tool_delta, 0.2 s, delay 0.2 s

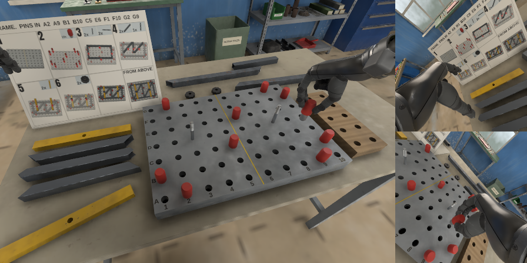R 273 291 348, 0 100 0, -50 0 87, 16, tips 15 31 124, 24 62 125, 6 62 125, -10 43 56, -22 41 51. L -388 208 318, 0 100 0, 29 0 -96, 96, tips 15 12 123, 23 -106 124, 6 -106 125, -10 -41 66, -22 -39 60. Base. Head 0 41. Camera 440, 0 74 67, 100 0 0

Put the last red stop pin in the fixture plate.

R580563500500500500485t502519494i498490497m500492497r500500500l500500500 L500499500500500500500t500500500i499500500m500500500r500500500l500500501 B500500500 E501500
